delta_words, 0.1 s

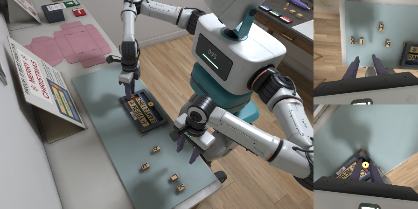R -74 779 729, 0 100 0, 31 0 95, 29. L 155 715 387, 0 100 0, -68 0 73, 51. Base. Camera 1626, 5 75 65, 100 -7 0

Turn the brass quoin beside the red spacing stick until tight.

R right 1 cw 3 close 9 L right 0 B500500500
